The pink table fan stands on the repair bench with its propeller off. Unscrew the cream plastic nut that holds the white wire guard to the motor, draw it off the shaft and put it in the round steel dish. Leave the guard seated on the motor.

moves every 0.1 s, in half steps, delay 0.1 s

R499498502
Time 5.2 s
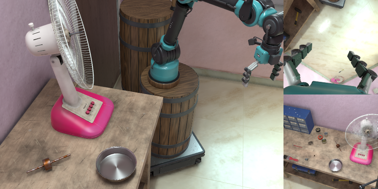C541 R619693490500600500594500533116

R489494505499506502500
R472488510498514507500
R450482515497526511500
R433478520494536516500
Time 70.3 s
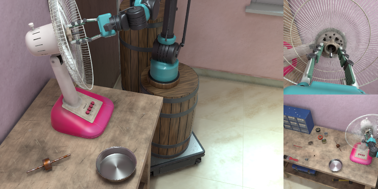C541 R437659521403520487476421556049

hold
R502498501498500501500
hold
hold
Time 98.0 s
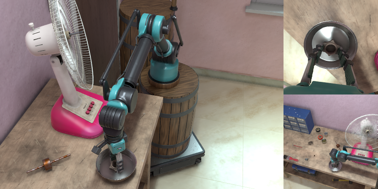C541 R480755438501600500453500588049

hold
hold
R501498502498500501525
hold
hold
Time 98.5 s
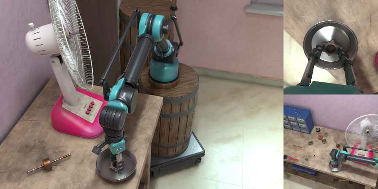C541 R480755438501600500453501588049

hold
hold
hold
hold
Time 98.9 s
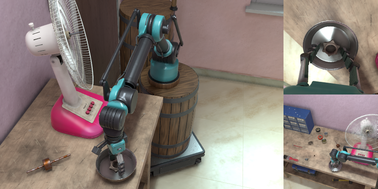C541 R480755438501600500453501588074

hold
R502486501
R502468501
R501446502
R501428502
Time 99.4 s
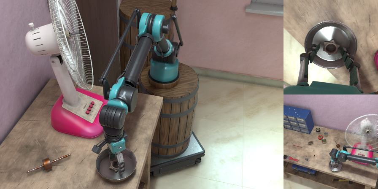C541 R480753437501600500453501588074

R501420504
R501416504
R501424502
R501440502
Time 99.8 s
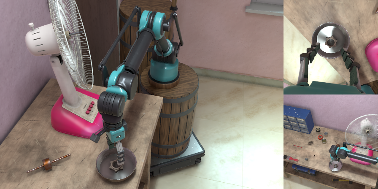C541 R480734438501600500453501588074

R501460502
hold
R503494503
hold
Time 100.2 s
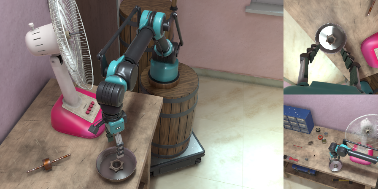C541 R480728437501600500453501588074

hold
R501496502
hold
hold
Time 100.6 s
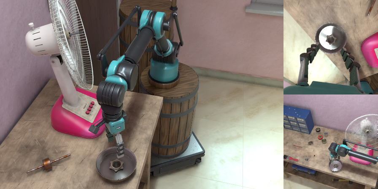C541 R480728438501600499453501588074

hold
hold
hold
hold
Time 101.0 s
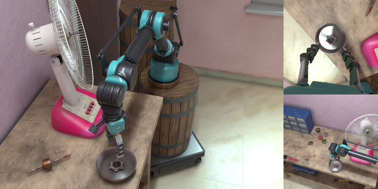C541 R480728438501600499453501588074

done
